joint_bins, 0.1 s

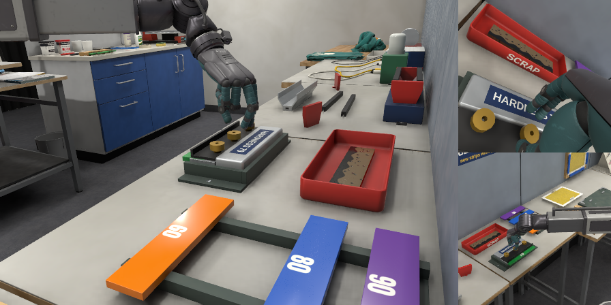R joints -12 88 144 -33 -72 66, 742 59 78, -1 0 -100, 67 -74 -1, 36, tips 15 22 122, 24 73 123, 7 73 123, -8 31 74, -18 31 66. Torso joints 616. Base. Camera 686 -621 262, 5 94 -35, 100 -7 -4

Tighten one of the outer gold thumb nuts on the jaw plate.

134 128 122 153 147 78 98 128 128 128 128 128 128 128 128 128 128 128 128 128 129 129 128 128 128 128
